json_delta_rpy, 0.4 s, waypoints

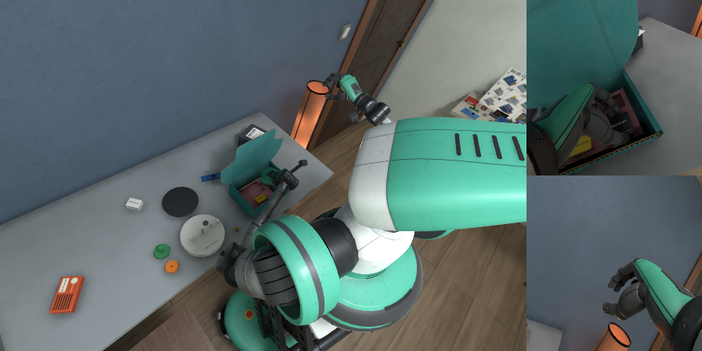R 544 -301 403, 81 15 -56, 55 10 83, 28, tips 14 16 124, 21 58 125, 4 59 125, -10 40 66, -21 39 60. L 430 -73 41, 4 -27 -96, -97 -25 3, 42, tips 16 -2 125, 21 -59 124, 5 -59 123, -10 -40 67, -21 -38 61. Base. Camera -63 390 904, 49 -40 -78, -47 -87 15

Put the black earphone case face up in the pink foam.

{"right": {"position": {"x": 0.0, "y": 0.1, "z": 0.0}, "thumb": {"thumb_x": 0.3, "thumb_y": 0.4, "thumb_z": 0.0}, "middle": {"middle_x": 0.0, "middle_y": 0.1, "middle_z": -0.4}, "ring": {"ring_x": -0.1, "ring_y": 0.0, "ring_z": 0.1}, "little": {"little_x": 0.3, "little_y": 0.0, "little_z": -0.2}}, "left": {"position": {"x": -0.2, "y": -0.4, "z": 4.2}, "thumb": {"thumb_x": 0.0, "thumb_y": -0.8, "thumb_z": 0.0}, "index": {"index_x": -0.1, "index_y": -0.9, "index_z": 1.0}, "middle": {"middle_x": -2.1, "middle_y": -1.1, "middle_z": 2.5}, "ring": {"ring_x": -0.1, "ring_y": -0.1, "ring_z": -0.3}, "little": {"little_x": 0.3, "little_y": 0.0, "little_z": 0.0}}, "base": {"forward": 0.2, "left": 0.3, "turn_left": 0.0}}
